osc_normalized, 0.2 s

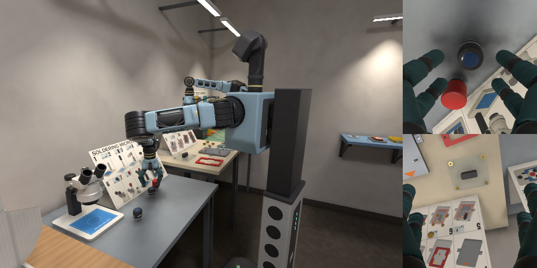R 564 -160 377, 0 0 -100, 0 100 0, 112, tips 19 -66 131, 19 66 131, -19 66 131, -19 -66 131. L 483 226 84, 0 0 -100, 61 80 0, 54, tips 18 35 131, 19 -35 131, -19 -35 131, -19 35 131. Base. Camera -309 814 559, 61 -76 -22, -78 -62 1

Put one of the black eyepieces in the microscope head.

[0.000, 0.000, 0.000, 0.000, 0.000, 0.000, -1.00, 0.000, 0.000, 0.000, 0.000, 0.000, 0.000, 0.000, 0.000, 0.000, 0.000, 0.000, 0.000, -0.002, 0.005, -0.068, 0.000, 0.000, 0.000, 0.20, 0.000, -0.031, 0.005, 0.000, 0.032, -0.004, 0.000, 0.030, -0.002, 0.000, -0.034, 0.000, 0.000, 0.000, 0.000]
